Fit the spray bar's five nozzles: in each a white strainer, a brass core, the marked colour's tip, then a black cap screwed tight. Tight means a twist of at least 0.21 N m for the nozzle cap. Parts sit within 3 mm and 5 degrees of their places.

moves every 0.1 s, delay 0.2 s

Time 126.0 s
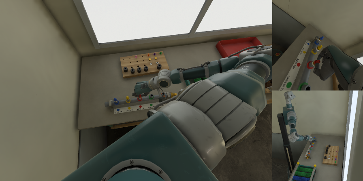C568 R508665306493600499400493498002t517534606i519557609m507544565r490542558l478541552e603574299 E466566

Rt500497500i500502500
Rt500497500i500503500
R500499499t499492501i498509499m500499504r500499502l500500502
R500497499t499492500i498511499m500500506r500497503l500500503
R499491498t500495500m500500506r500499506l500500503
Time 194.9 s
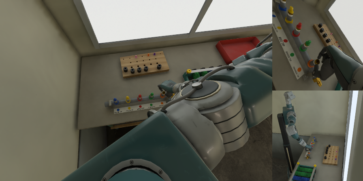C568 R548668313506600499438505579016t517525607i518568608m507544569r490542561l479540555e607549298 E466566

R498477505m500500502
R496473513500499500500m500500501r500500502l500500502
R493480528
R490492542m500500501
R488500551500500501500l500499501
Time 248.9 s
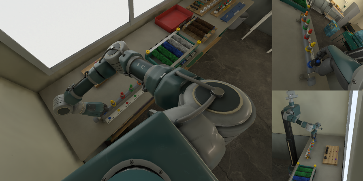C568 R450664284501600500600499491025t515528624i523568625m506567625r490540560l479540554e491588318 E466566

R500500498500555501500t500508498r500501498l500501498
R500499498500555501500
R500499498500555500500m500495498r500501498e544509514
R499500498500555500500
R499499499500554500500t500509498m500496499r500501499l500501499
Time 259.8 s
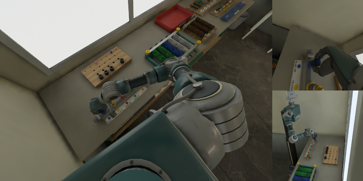C568 R450665283499600499402499483024t513527624i524565625m507566625r490542556l478542551e552611314 E466566

R500499500500527500500
R500499500501527500500
R500500499501527500500e496518475
R500500499501526500500t510525492i497489496m498487495
R501499500501524499500
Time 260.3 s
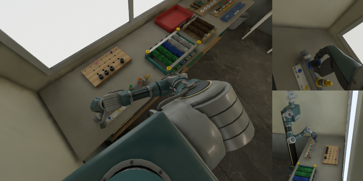C568 R449665283499600500407499536023t510527623i525564625m507567625r490543556l478542551e552622300 E466566

R501499500501515499500t514525492i497489496
hold
hold
R501500500500508500500t515524492i497488496
R501500500500515500500
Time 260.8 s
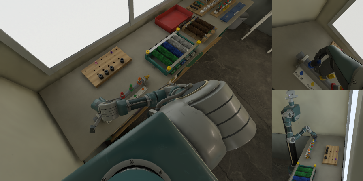C568 R450665283499600500417499555022t510528623i525564625m506567625r490543556l478542551e551627294 E466566

R500499500500512499500
Rt515524492i496487496
R501500500
R501500500501501500500t516524491
hold
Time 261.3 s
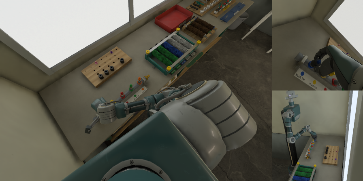C568 R449665283499600499425500566022t511528624i525564625m506567625r490543556l478542551e549629290 E466566

hold
Rt513519494i497490496m500490496
Rt504506499i499497499m500496499
Rt500499500i500501500m500501500
Rt500499500i500501500
R501500499t500499500i500502500m500502500
Rt500498500i500502500m500503500
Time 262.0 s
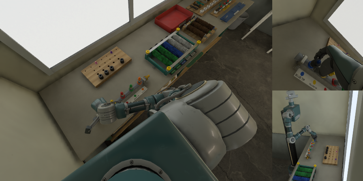C568 R449665283499600500425499567026t511526624i525566625m506568625r490543556l478542551e549629289 E466566

Rt501495500i499506500m500506500r500499501l500499501
Rt502491500i499511500m500509500r500499502
Rt503493501i498509500m500506500r500498506l501498505
Ri499504500r500499504l501499504
Rr500499503l500499503
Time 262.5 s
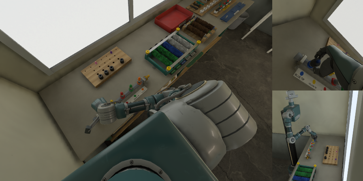C568 R450665283499600500426499567041t513519624i525575626m506576625r490542557l478541552e548629289 E466566

Rt501500500r500498503l501499503
Rr500498503
Rr500499503
Rl500500502
Rr500501501
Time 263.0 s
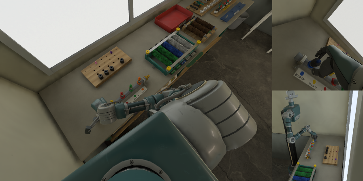C568 R450665283500600500426500567045t515517625i524577626m506577625r491539564l479539558e548629289 E466566

Rr500501501
R500500499500498500500r500501501
R500500499500487500500
R500500499500476500500
R500500499500470500500e511479534
R500499500500471500500
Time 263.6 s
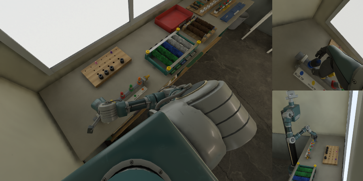C568 R450665283500600500412500548045t515517625i524577626m506577625r491540565l479539559e551626294 E466566

R499499499500482500500
hold
hold
hold
Rt500503500i500496500m500497500
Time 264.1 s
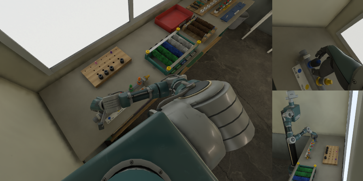C568 R450664283500600500404500528045t515517625i524577626m506577625r491540565l479539559e553620303 E466566

Rt500505500i500494500m500495500
Rt500505500i500494500m500495500
R500500499t500505500i500494500m500495500
Rt500505500i500494500m500495500
Rt500505500i500494500m500495500
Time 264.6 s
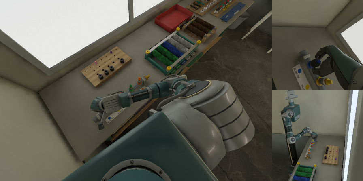C568 R450665283499600500404499528034t515522625i524570626m506571625r491540565l479539559e553620303 E466566

Rt500505500i500496500m500495500
Rt500500499i499499500m500495500
Rt500506499i499495499m500498499
Rt501516496i499490497m500494497r499500498l500501498
Rt502525492i498486495m500490495r500500497l501500497
Rt503526491i498485495m500488495l501500497
R500500498500501500500t503526491r500500497l501500497
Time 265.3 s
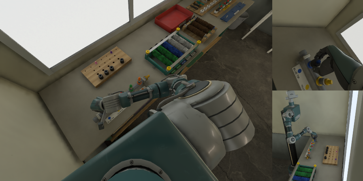C568 R450665283500600500404500528024t514527624i524566626m506566625r490540563l479539557e553620303 E466566

R500500498500508500500r500500497
R500500498500516500500t503518495i498488497m500491497l500500498
R500500498500520500500r500500497l500500498
R500500499500522500500t505520494m499490496l500500498
R500500499501522500500t506523493i497487496m499488495r500501497l500501498
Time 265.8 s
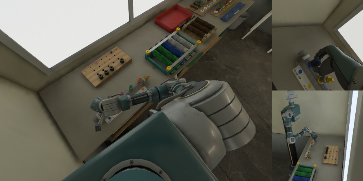C568 R450665283499600500411500545024t512527624i525565626m507567625r491540560l479539554e552624297 E466566

R501500499501522499500t509525492i497486496m499486495e489512479
R501500500500522499500t511525492l500501499
R501500500500520500500t513524492r499501499l500501499
R502500500501513500500t515524492m499486494
R502500500501506499500t517524492m499485494r499501499l500501499
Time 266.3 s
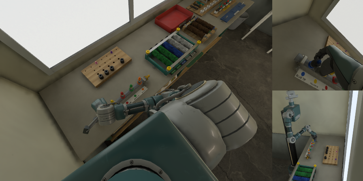C568 R450665283499600500434500575021t506529623i525563625m506567625r490541557l479541552e547631286 E466566

Rt518524492r500502499
hold
Rt515519495i497491497m499488496
R502500500500502499500t505506499i499497499m500496499r500499500
Rt500499500i500501500m500501500
R502500501500502500500i500501500m500501500
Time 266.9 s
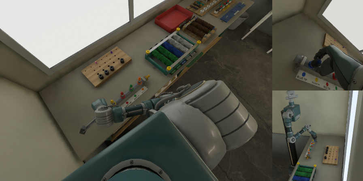C568 R449665283499600500437499578022t507529623i526563625m506568626r490543556l478542551e546632284 E466566

R502500501t500498500i499502500m500501500
Rt500498500i499502500m500502500
Rt501494500i499506499m500505499r500499502l500499501
Rt505490501i499511499m500509499r500499504l500499503
R500498498t506491501i498511499m500506500r500499507l500499503
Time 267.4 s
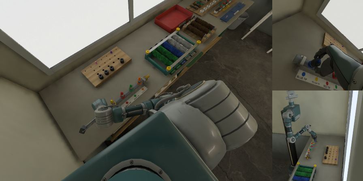C568 R450665283499600500439500579030t507526623i526569626m506572626r490541556l478541551e546632284 E466566

R499491498t506495501i498506500m500502500l501499506
R499483498500499500500t504498500i499500500r500500504l500500504
R498475501500498500500r500500502l500500503
R497470506500497500500r500500502l500500502e491496514
R494476522501493500500t501500500r500500502
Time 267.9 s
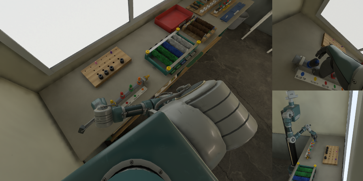C568 R450660283499600500438500579045t514517624i524577625m506577625r490540563l478540557e544632285 E466566

R492487539501488499500
R490496548500485499500r500500501
R489501551500484500500l501499501
R489504550500484501500
R489505550500484501500e508475532
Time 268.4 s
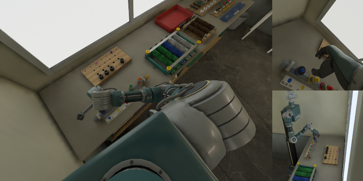C568 R446652300500600500425500566045t515517624i524577625m506577625r490540566l478540559e545624300 E466566

R489505550500484500500
R489505551500484500500
R490505550500484501500
R490505550500484501500
R490511548500485501500
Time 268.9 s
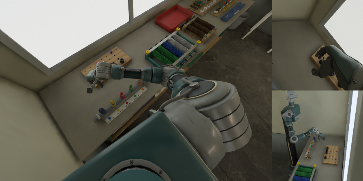C568 R440655330500600500407500538045t515517624i524577625m506577625r490540566l479539560e545611315 E466566

R491518543501486500500
R493526530501490500500
R496531517500494500500
R499527506500497500500
R500518501
